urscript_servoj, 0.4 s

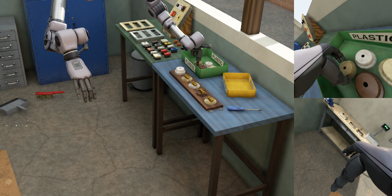R joints 25 25 93 25 -81 1, 592 -425 1087, 0 0 -100, 100 0 0, 96, tips 15 -12 123, 26 105 124, 5 106 125, -16 106 122, -40 102 103. L joints -15 30 74 4 -85 133, 188 595 794, 0 0 -100, 69 -73 0, 57, tips 14 -10 125, 24 -83 126, 5 -82 125, -12 -42 57, -28 -39 52. Torso joints 607. Base. Camera 1799 -988 1820, -70 51 -50, 59 81 0
servoj([0.4415, 0.4418, 1.6174, 0.4375, -1.4085, 0.0197]) # right
rq_move(0) # right
set_thumb([0.015, -0.012, 0.123]) # right
set_index([0.026, 0.105, 0.124]) # right
set_middle([0.005, 0.106, 0.125]) # right
set_ring([-0.016, 0.106, 0.122]) # right
set_little([-0.040, 0.102, 0.103]) # right
servoj([-0.2690, 0.5251, 1.2894, 0.0632, -1.4755, 2.3295]) # left
rq_move(103) # left
set_thumb([0.014, -0.010, 0.125]) # left
set_index([0.024, -0.083, 0.126]) # left
set_middle([0.005, -0.082, 0.125]) # left
set_ring([-0.012, -0.042, 0.057]) # left
set_little([-0.028, -0.039, 0.052]) # left
set_torso([0.607])
set_base([0.000, 0.000, 0.0000])

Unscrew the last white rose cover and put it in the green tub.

servoj([0.4402, 0.4429, 1.6185, 0.4382, -1.4086, 0.0201]) # right
servoj([-0.4574, 0.6366, 1.6072, 0.1014, -1.5405, 2.2833]) # left
rq_move(90) # left
set_thumb([0.015, -0.008, 0.124]) # left
set_index([0.024, -0.085, 0.125]) # left
set_middle([0.005, -0.085, 0.125]) # left
set_ring([-0.011, -0.040, 0.066]) # left
set_little([-0.027, -0.038, 0.060]) # left
